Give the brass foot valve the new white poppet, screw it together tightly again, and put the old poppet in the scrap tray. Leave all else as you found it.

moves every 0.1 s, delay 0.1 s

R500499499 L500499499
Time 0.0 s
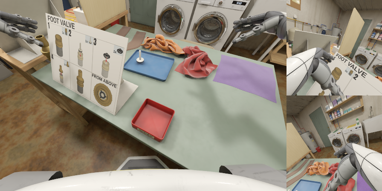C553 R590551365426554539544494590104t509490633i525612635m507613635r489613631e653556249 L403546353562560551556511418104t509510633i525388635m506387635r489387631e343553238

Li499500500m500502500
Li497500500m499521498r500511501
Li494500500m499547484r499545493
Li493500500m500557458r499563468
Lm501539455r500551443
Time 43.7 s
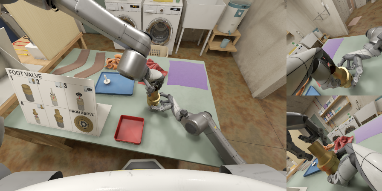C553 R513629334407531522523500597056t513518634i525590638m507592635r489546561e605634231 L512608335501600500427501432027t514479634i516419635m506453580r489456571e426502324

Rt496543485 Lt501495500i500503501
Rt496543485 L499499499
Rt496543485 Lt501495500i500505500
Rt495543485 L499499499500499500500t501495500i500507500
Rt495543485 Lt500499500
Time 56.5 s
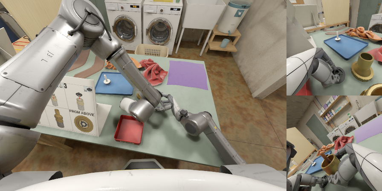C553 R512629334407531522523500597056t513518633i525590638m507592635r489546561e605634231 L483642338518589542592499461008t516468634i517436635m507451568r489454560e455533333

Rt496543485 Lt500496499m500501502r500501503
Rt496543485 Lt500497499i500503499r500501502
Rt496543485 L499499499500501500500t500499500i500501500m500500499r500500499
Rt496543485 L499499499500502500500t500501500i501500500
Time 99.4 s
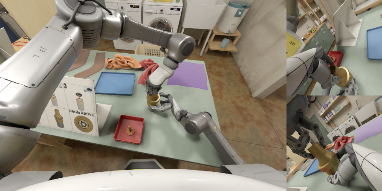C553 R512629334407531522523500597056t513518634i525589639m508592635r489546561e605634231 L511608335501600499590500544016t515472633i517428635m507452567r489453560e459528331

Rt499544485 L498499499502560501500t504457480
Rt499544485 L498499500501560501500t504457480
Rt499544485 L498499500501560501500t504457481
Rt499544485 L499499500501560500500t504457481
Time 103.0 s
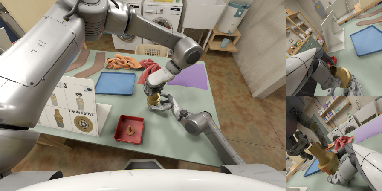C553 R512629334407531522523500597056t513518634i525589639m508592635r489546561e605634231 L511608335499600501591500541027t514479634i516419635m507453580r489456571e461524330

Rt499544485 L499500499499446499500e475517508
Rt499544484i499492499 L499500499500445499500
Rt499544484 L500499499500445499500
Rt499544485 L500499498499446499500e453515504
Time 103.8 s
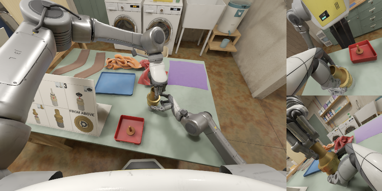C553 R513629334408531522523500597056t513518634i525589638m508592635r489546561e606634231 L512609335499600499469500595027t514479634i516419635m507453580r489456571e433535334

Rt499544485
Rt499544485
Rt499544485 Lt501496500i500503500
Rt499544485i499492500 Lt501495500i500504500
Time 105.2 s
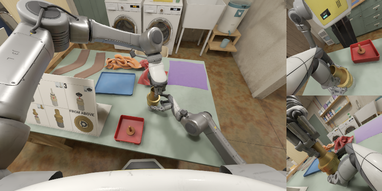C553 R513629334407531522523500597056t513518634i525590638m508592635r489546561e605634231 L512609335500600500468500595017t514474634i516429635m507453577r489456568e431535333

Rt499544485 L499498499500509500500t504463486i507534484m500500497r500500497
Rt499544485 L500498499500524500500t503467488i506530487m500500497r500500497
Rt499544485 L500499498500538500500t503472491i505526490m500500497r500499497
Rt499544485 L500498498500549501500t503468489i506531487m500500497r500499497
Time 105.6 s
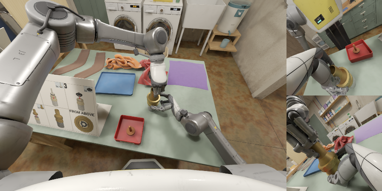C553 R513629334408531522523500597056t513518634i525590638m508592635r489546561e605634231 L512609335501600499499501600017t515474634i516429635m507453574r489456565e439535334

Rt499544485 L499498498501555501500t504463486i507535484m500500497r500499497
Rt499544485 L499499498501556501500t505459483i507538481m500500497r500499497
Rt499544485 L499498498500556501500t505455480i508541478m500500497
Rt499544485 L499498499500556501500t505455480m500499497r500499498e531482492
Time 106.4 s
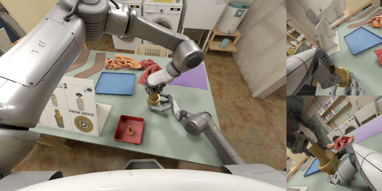C553 R512629334407531522523500597056t513518634i525590638m508592635r489546561e605634231 L511609335500600500600500504017t515473634i517429635m507452568r489454560e461525330

Rt499544485 L499498499500556501500t505456481e497473493
Rt499544485 L499498499500555500500t505456481
Rt498544485 L499498499500556500500t505456481
Rt498544485 L499498499501556500500t505456481
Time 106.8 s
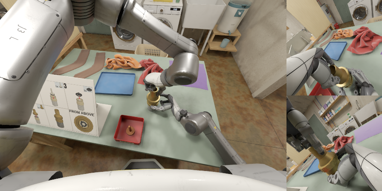C553 R512629334407531522523500597056t513518634i525590638m508592635r489546561e604634231 L511609336500600500563500422017t515473634i517429635m507452568r489454560e457512327

Rt498544485 L499498499501556499500t505456480
Rt498544485 L499498498500556499500t505456480
Rt498543485 L499498498500551500500t505456480e457489498
Rt498544485 L499498498500544500500t505457481
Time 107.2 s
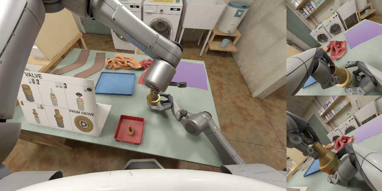C553 R512629334408531522523500597056t513518634i525590638m508592635r489546561e605634231 L512609336500600500488500401017t515473634i517428635m507452568r489454560e442506326

Rt498544485 L499498498500535499500t505457481
Rt498544485 L499498499500527499500t505458481
Rt498544485 L499498499500518499500t505458481
Rt498544485 Lt505458481
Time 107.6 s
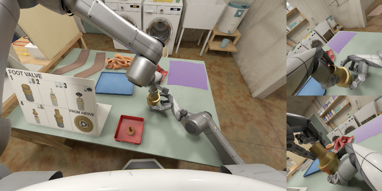C553 R513629334408531522524500597056t513518634i525590638m508592635r489546561e605634231 L512609336499600501451500413016t515472633i516428635m507452568r489454560e433505326

Rt498543485 Lt505459482
Rt498543485i500491500m499468491 Lt505459482i509544477
Rt499541486i500492500m499471492 Lt504460484i508542479
Rt498521496i500496500m500485498 Lt502480494i504522493
Rt500499500i499500500m500499500 L499498499500500500500t500500499i501500500
Ri500501500m500500501 L499498499500499500500t500500499i500499500
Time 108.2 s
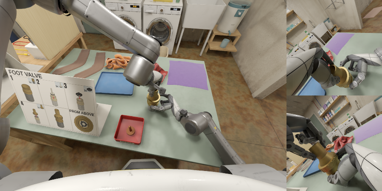C553 R513629334408531523524500597058t513517634i525590638m507593635r489546561e604634231 L512609336500600500449500414018t515473633i516427635m507452568r489454560e431505326

Rm500501500 L499497499500499500500i500499500
R500499499t500501500i500501501 L499490499500499500500t500499500i500499500e500491496
R501498499t500499500i500502501m500501500 L499479499t500499500i500499500e497483492
R508496497t499496500i500506500m500504500r500500501 L499470498t500503500i500495500m500500501r500501501e491478489
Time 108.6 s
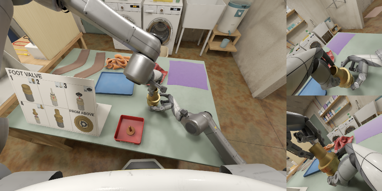C553 R513629334407531522523500597062t513515634i525593639m507595635r489546561e605634231 L512605336500600500451500413021t514476633i516425635m507452568r489454560e431501324

R518493494t498490499i500512498m500508500r500498505 L498464497t499507500i500491500m500501506r500502505e489476486
R526490492t498486500i500514497m500510500r500497507 L494463492t498510501i500489500m500502508r500501506e486475483
R529487492t497484500i500512497m499510500r500498507 L489465484t498510501i500489500m500501508r500501506e482475482
R530481492t498487500m499509500r500499505 L486472480t498509500i500489500m500500506r500501506e482480483
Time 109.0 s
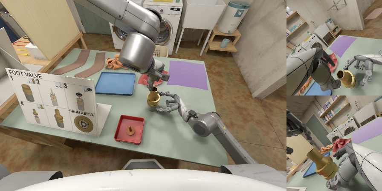C553 R523625332408531522523500597090t510500634i525608636m507606636r489543568e616626229 L510590333500600501450501413036t513485634i516413635m507453576r489455566e425490317

R532475491t499493500i500504499m500505500r500500503 L487480482t498509500i500489500e485485487
R530473492m500501500 L491488488i500494500e491492492
R525475493m500499500r500500501 Li500498500m500500501r500500501e496497497
R515483496m500498500 Lr500500501
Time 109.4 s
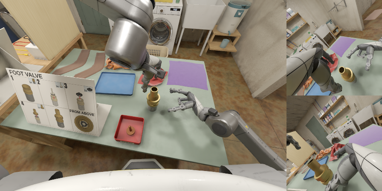C553 R535616329408531522523500597102t509493634i525612635m507610636r489543570e628616227 L506584328500600501451501413050t511494634i516404635m507453579r489456570e421486313

R505493498
L498499499
hold
R499499499
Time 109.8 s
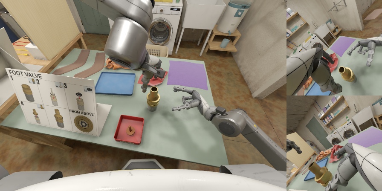C553 R538613328407531522523500597101t509493634i525612635m507609636r489543571e632611226 L506584328500600500450500413050t511494634i516404635m507453580r489456571e421485313

hold
hold
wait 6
Ri500499500
hold
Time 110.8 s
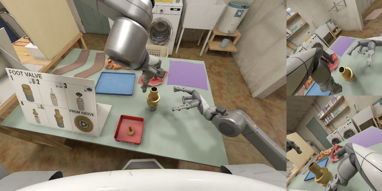C553 R538613328407531522523500597101t509493634i525612635m507609636r489543571e632610226 L506584328500600500450500413050t511494634i516404635m507453580r489456571e421485313

Ri500498500
Ri500498500
hold
hold
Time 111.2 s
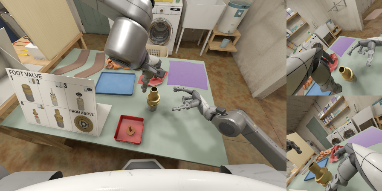C553 R538613328407531522523500597100t509493634i525610635m507609636r489543571e632610226 L506584328500600500450500413050t511494634i516404635m507453580r489456571e421485313

done
